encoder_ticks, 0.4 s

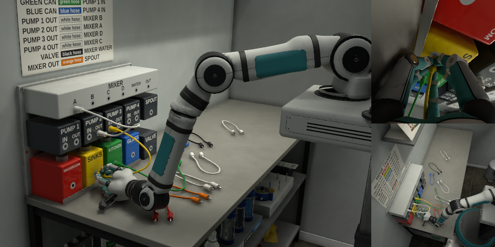R joints -29 92 71 46 -75 21, 745 183 50, 96 -26 -6, -9 -53 84, 10, tips 0 -13 145, 12 -3 146, 7 10 146, -8 12 146, -14 -5 145. Torso joints 878. Base. Camera -115 1213 641, 46 -84 -29, -87 -49 3
1717,3099,2853,2572,1197,2283,10,0,-13,145,12,-3,146,7,10,146,-8,12,146,-14,-5,145,878,0,0,2048

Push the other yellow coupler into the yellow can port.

1723,3106,2831,2569,1209,2274,20,0,10,129,-21,7,117,-13,-18,117,12,-17,118,19,7,118,878,0,0,2048
